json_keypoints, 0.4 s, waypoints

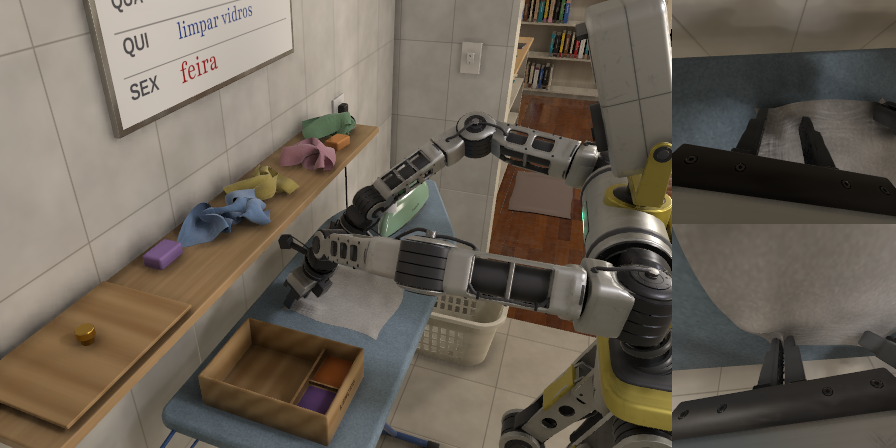R 648 -93 896, 52 14 -84, -26 97 0, 4. L 658 41 896, 47 -18 -86, -36 -93 0, 40. Base. Camera 236 941 1653, 30 -81 -50, -94 -33 -2
{"right": {"points": [584.9, -109.1, 997.0, 650.6, -104.3, 896.0, 644.5, -81.1, 895.9]}, "left": {"points": [601.0, 62.9, 999.2, 647.1, 13.3, 895.6, 668.8, 69.5, 895.9]}, "base": [0.0, 0.0, 0.000]}

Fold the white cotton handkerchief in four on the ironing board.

{"right": {"points": [585.4, -109.6, 992.6, 650.5, -106.1, 891.0, 644.0, -81.4, 891.0]}, "left": {"points": [600.2, 59.2, 992.8, 645.8, 11.8, 888.8, 666.0, 62.9, 888.9]}}
